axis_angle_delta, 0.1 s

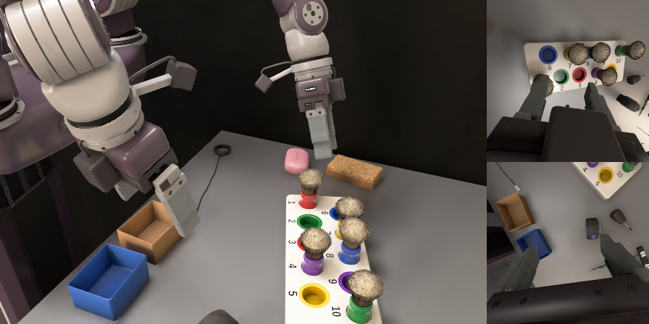R 348 -238 242, 12 29 -95, 91 -41 -1, 94. L 522 67 174, 29 -29 -91, -7 -96 28, 57. Camera 550 -590 545, -22 82 -53, 97 26 0

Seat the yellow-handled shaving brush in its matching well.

right position: 0.0 0.0 0.0
left position: 1.5 -1.6 -0.6; rotation: 0.39 -0.14 -0.91 14.8
